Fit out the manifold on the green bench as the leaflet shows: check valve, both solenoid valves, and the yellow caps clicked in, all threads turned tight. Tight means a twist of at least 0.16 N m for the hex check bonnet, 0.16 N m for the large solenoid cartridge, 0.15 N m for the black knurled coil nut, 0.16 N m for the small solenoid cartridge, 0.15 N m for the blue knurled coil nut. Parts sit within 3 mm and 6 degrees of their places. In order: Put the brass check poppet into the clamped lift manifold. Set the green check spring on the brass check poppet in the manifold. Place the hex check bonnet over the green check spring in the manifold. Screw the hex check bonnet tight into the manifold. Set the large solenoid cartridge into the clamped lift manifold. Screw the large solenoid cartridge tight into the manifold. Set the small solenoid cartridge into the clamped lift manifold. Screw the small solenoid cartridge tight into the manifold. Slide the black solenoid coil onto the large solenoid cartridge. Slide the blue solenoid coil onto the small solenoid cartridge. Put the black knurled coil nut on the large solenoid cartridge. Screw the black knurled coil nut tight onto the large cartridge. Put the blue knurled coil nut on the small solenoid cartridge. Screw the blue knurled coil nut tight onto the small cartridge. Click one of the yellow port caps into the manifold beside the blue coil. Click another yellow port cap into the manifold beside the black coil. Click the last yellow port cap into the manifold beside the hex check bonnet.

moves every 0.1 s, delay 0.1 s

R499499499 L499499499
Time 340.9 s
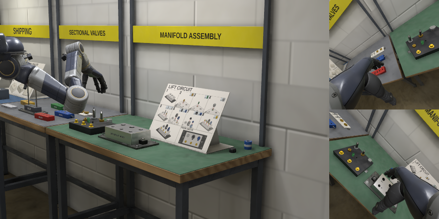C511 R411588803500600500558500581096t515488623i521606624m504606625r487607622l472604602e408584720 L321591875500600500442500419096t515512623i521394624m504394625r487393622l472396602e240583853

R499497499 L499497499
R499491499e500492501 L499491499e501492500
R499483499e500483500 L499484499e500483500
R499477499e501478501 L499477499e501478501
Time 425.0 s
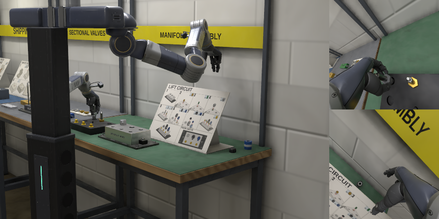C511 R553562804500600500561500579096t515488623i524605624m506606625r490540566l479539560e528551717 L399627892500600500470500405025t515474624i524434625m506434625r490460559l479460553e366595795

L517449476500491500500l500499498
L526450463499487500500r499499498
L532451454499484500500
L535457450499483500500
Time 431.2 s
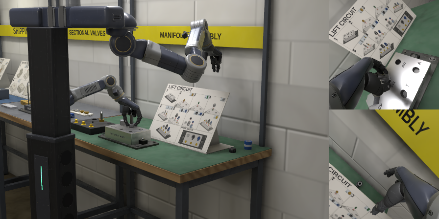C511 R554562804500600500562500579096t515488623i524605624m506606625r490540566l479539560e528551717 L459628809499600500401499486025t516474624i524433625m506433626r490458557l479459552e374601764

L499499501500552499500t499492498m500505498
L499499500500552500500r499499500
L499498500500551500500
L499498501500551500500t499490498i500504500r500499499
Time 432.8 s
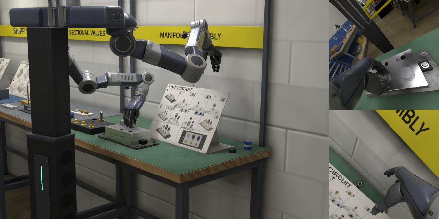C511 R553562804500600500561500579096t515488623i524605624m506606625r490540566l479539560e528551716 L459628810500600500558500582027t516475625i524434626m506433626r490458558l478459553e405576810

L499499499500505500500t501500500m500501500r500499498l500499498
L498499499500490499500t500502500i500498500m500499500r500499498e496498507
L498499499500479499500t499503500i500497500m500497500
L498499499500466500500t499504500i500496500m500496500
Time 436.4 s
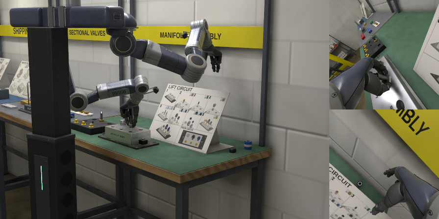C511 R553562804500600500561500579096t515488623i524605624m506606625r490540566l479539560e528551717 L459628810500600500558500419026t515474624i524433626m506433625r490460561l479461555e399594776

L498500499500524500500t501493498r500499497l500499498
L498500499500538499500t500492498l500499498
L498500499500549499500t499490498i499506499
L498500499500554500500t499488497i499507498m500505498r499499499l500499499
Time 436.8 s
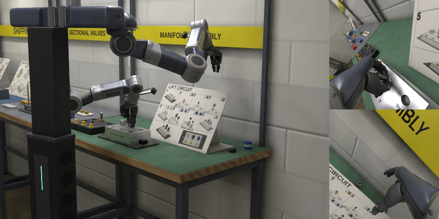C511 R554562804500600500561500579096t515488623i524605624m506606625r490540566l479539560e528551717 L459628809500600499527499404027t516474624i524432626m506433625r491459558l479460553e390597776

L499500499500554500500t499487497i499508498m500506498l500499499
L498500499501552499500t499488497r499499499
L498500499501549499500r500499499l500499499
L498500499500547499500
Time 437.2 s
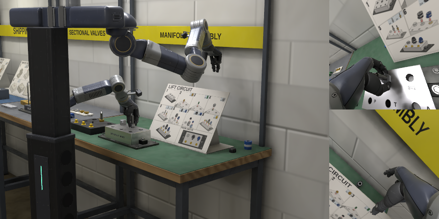C511 R553562804500600500561500579096t515488623i524605624m506606625r490540566l479539560e528551717 L459628809499600499450499414026t516473624i524432625m507433625r490459557l478459551e372601770

L498500499500546499500
L498500500500547499500
L498500500500548500500
L498500500500550500500
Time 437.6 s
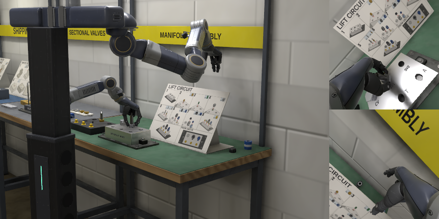C511 R554562804500600500561500579096t515488623i524605624m506606625r490540566l479539560e528551717 L459628809500600500406500467026t516473624i524432625m507432625r490458556l478458551e369601768

L498500500499552500500
L498500500499554500500
L498500500499555499500
L498499500499555499500
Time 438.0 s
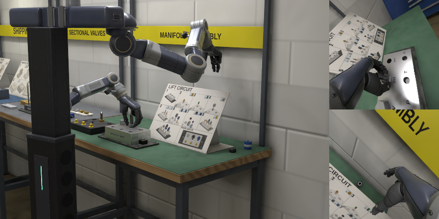C511 R554562804500600500562500579096t515488623i524605624m506606625r490540566l479539560e528551717 L459628809499600500410499543026t516473624i524432625m507433625r490458556l478458551e379599779

L499499500500555500500
L499500500500555500500
L499500500500555500500
L499499500500553500500
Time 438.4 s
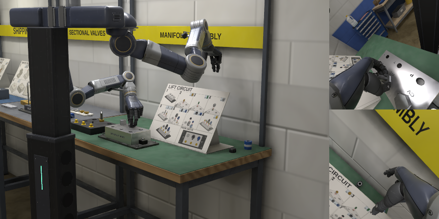C511 R553562804500600500561500579096t515488623i524605624m506606625r490540566l479539560e528551717 L459628809500600500471500596026t516474624i524433625m507433625r490458556l478458551e392591796

L499499499500548499500
L499499499500544499500e521473523
L499499499500540500500e516470526
L498500500500534500500t499488497i499506498m499504499r500499500e515473520
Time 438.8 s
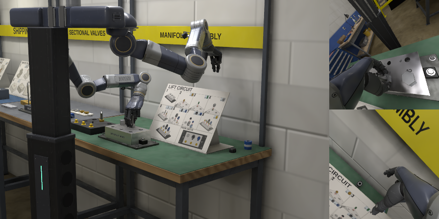C511 R554562804500600500561500579096t515488623i524605624m506606625r490540566l479539560e528551717 L459628809500600500544500590026t517474624i524433625m507433625r490458556l478458551e403580806

L499499500500523499500t499494499i499503500m500502500
L499499500500508499500t501500500i500500501m501500500r500501500
L498499499500493500500t500502500i500499500m501499500r500501500
L498500499500480500500t500503500i500498499m500498499e492503503
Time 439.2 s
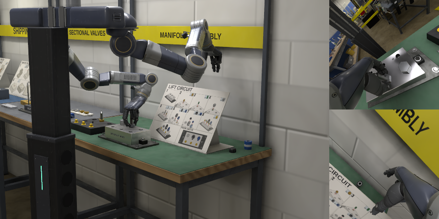C511 R554562804500600500561500579096t515488623i524605624m506606625r490540566l479539560e528551717 L459628809500600500571500570027t517474624i524432626m507432625r490458556l478458551e407573811

L498500500500468500500t500504500i500496499m500496499
L498500500500456500500t500505500i500494500m500494500r500501502l500501501
L498500499500449499500t499504500m499494500r500501506l501503503
L498499499500446499500m499496500l500501504
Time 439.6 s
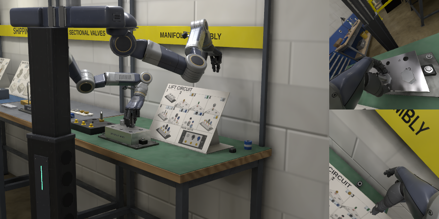C511 R554562804500600500561500579096t515488623i524605624m506606625r490540566l479539560e528551717 L459628809500600500533500594036t517479624i524428625m507428625r490459556l478458551e399578811

L498499499499446500500t499501500l500501503
L498499499499446500500r500500502l500499504
L499500499500446500500r500500502l501501504
L499500499500446500500m500501501r500500502l501501504
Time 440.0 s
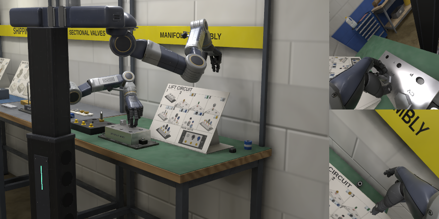C511 R553562804500600500561500579096t515488623i524605624m506606625r490540566l479539560e528551716 L459628809500600500454500589041t516481624i524425625m506424625r490459562l478460555e383591801

L499500499500447500500r500500502
L499499499500447500500r500500502
L499499499501447500500
L499500499501448500500r500500501
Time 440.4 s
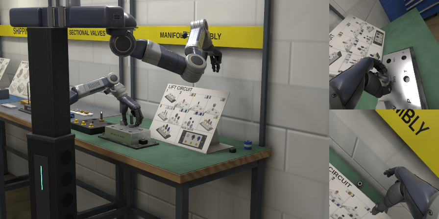C511 R553562804500600500562500579096t515488623i524605624m506606625r490540566l479539560e528551717 L459628809500600499404500527041t515481624i524425625m506425626r490460565l479461559e372599781

L500500499500450500500
L500500498500453500500
L500501499500455501500
L500501499500455501500
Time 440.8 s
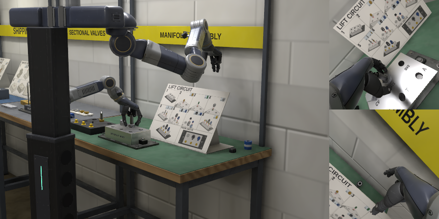C511 R553562804500600500562500579096t515488623i524605624m506606625r490540566l479539560e528551717 L459628809501600499412500453041t515481624i524425625m506425626r490460566l479461559e367601768

L500500499501454501500
L500500499501451501500
L500500500500448501500
L500499500500446501500
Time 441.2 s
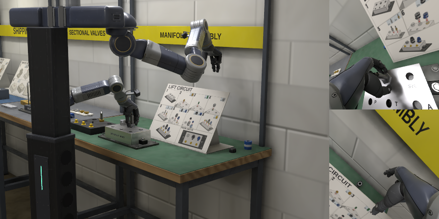C511 R553562804500600500561500579096t515488623i524605624m506606625r490540566l479539560e528551717 L459628809500600499464499407041t515481624i524425625m506425626r490460566l479461559e373600776

L499499500500446501500t500498500i499502500m500502500
L499499499500457501500t500495500i499505500m500506500e541486514
L499499498500473501500i500505500
L498498499500482501500t499496500i500505500m500506500e519495493
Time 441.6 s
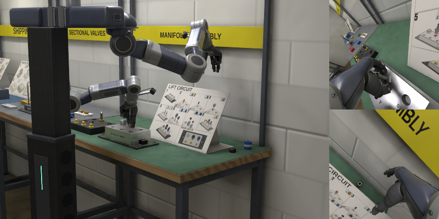C511 R554562804500600500562500579096t515488623i524605624m506606625r490540566l479539560e528551717 L459628810501600500537500407037t516480624i524427625m506427626r490460566l479461559e392595784

L498499500499485500500t499496500i500504500e517498476
L498500499499489500500t500496500m500501499e513499476
L498500498500495501500t501496499m500503498
L499500499t501492498i500503499m500506498r500500498l500499498
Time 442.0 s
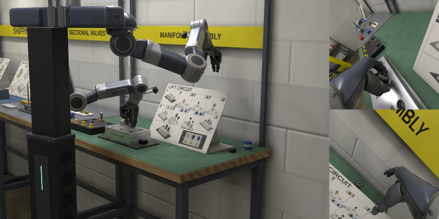C511 R553562804500600500561500579096t515488623i524605624m506606625r490540566l479539560e528551717 L459628810501600500557499418029t515476625i524433626m506431626r490460566l479461559e398594777

Lt501488497i499506498m500508498r500500497l501500497
Lt501488497i499506498l501500497
Lt502487497i499507498m500508498r500500497l501500498
L499499500500503499500t502486497r500500497l500500498
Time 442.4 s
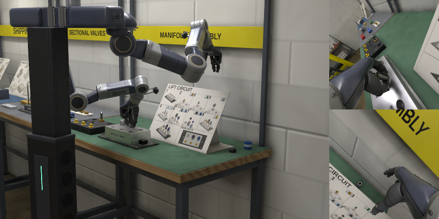C511 R553562804500600500561500579096t515488623i524605624m506606625r490540566l479539560e528551717 L459628809500600500558500419026t515475624i524434625m506433625r490460563l479461557e399594777

L499499500500513500500l500500498
L499499500500525500500t501485496i499507498m500508497r500500497l500500498
L499500500500539499500t501486496l500499498
L499500499500550499500t501487497i499506499m500507498r500499497l500499498
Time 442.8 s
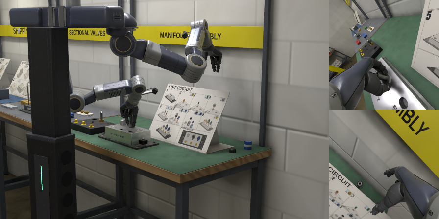C511 R554562804500600500561500579096t515488623i524605624m506606625r490540566l479539560e528551717 L459628809500600500541500409026t515474624i524434625m506433625r491460560l479461554e394596777

L499500499500554499500l500499498
L499500499501554500500
L499500498501552500500t501488497r499499499l500499499
L499500498500549499500t500490498i499505499m500506498
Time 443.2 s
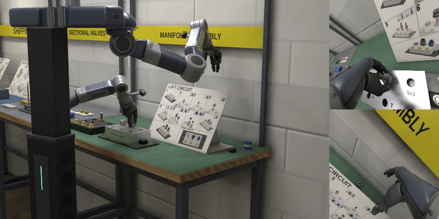C511 R553562804500600500561500579096t515488623i524605624m506606625r490540566l479539560e528551717 L459628809500600499465499406026t516474624i523434625m506433625r491459557l479459552e375600772

L499500499500547499500t500491498m500506498r499499499l500499499
L499500498500546500500m500505498r500499499
L498500498500547500500t500492498
L498500499500549499500r500499499
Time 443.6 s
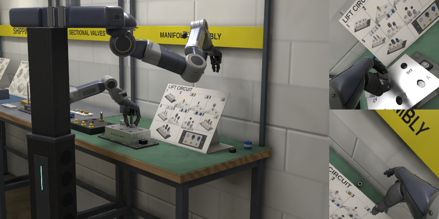C511 R553562804500600500561500579096t515488623i524605624m506606625r490540566l479539560e528551717 L459628809499600500412499452026t515475624i523433625m506433626r490458556l478458551e368601767

L498500499500550499500
L498500499500552500500t501491498
L498500499500554500500t501490498m501506498
L498500499500555500500
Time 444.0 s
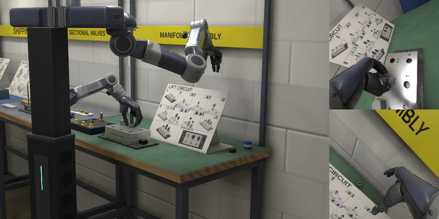C511 R554562804500600500562500579096t515488623i524605624m506606625r490540566l479539560e528551717 L459628809500600500403500525026t515475624i523434625m506433625r490457556l478458551e376600775

L498500499500556500500
L498500499500555500500
L497500499500554500500
L497499499500555500500
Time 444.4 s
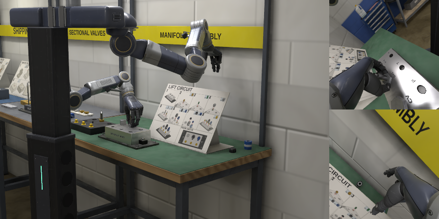C511 R554562804500600500561500579096t515488623i524605624m506606625r490540566l479539560e528551717 L459628809500600500454500589026t515475624i523434625m506433625r490457556l478458551e389593793

L498500500500554500500
L498500500500549500500
L498499500500545500500e523472522
L498499500500539500500t501490498i500504499m500505499e517471525
